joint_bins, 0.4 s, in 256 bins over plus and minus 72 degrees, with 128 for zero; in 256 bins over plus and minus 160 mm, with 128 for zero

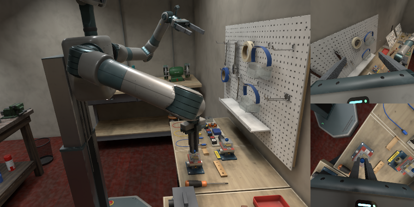R joints 70 28 -103 104 -114 73 -38, 518 -103 113, 0 -1 -100, 87 49 0, 17. L joints 65 63 -22 112 -84 74 0, 624 314 693, 63 -63 -46, -71 -71 0, 128. Torso joints 862. Base. Camera 364 -1041 700, -3 95 -32, 100 0 -9

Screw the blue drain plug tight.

118 130 143 128 124 137 211 0 128 128 128 128 128 128 128 255 128 128 128 128
